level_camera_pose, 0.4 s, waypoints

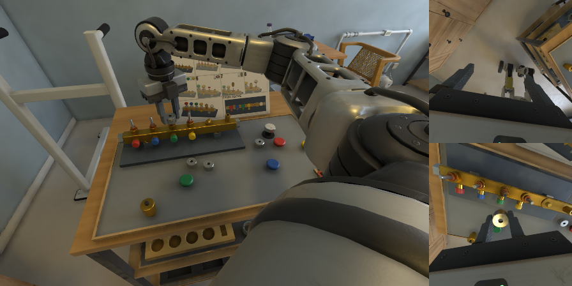R -129 310 440, 0 100 -1, 76 0 65, 31. L -425 195 -60, 0 100 0, 69 0 73, 110. Base. Head -47 43. Camera 1269, 0 69 73, 100 0 0
R468577360500600499576500565031 L394549235500600500569500573110 B500500500 E500500

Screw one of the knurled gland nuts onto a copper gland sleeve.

R435576364500600500561500579025
